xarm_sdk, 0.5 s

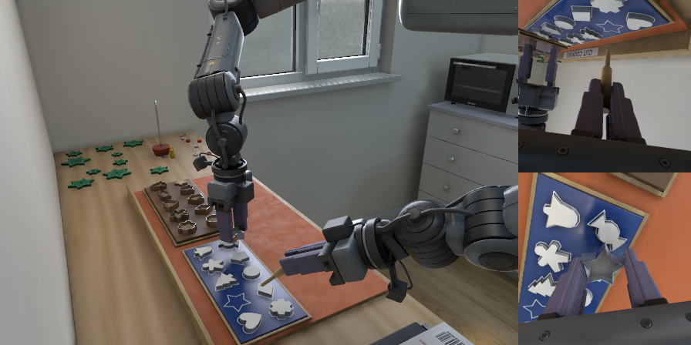R 454 -176 66, -1 0 -100, -86 -51 0, 43. L 460 56 130, 51 -72 -46, 82 57 1, 11. Base. Camera 744 485 499, -44 -81 -39, -88 48 -3
right.set_servo_cartesian([454.4, -175.9, 66.1, 179.8, 0.3, -59.2])
right.set_gripper_position(385)
left.set_servo_cartesian([459.7, 55.7, 129.7, 179.3, 62.3, 124.4])
left.set_gripper_position(99)
base.move(0.0, 0.0, 0.0)

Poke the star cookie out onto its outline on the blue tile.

right.set_servo_cartesian([508.3, -54.7, 61.4, 180.1, 0.2, -55.7])
right.set_gripper_position(296)
left.set_servo_cartesian([473.5, 31.8, 118.7, 179.2, 62.3, 124.4])
left.set_gripper_position(0)
base.move(-0.1, -0.1, 0.0)
